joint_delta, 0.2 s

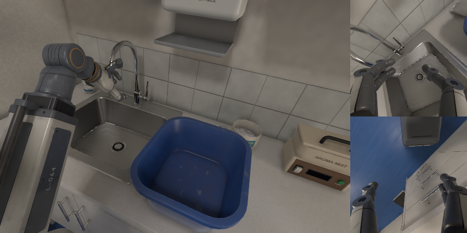R joints 0 113 4 0 -113 -90, 441 -170 960, 0 0 -100, 0 100 0, 126, tips 0 -75 146, 12 74 147, -12 74 147. L joints 62 131 10 12 -82 34, 327 596 1163, 52 56 -64, 22 -81 -53, 56, tips 0 37 145, 12 -36 147, -12 -36 147. Torso joints 529. Camera 269 -6 1471, 35 73 -59, 92 -37 9

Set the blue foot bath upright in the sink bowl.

L484508500502470419500t500500501i500500500m500500500
